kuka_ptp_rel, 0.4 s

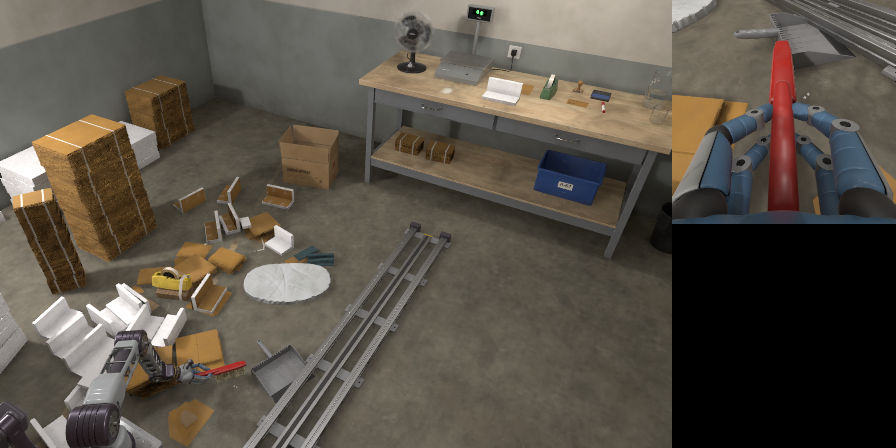R joints 55 100 66 82 -51 72, 477 -610 95, -48 -66 -58, -81 58 1, 15, tips 18 -16 146, 18 15 146, -18 4 145, -18 -5 146. Torso joints 26. Base. Camera -800 380 2169, 39 -69 -61, -87 -49 0

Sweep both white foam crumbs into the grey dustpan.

PTP_REL {A1 0.97, A2 0.95, A3 -3.61, A4 1.17, A5 0.62, A6 -3.34}
GRIP(0.0)
SET_index({index_x -1.0, index_y 0.0, index_z 0.0})
SET_base({forward -0.2, left 16.1, turn_left -0.06})
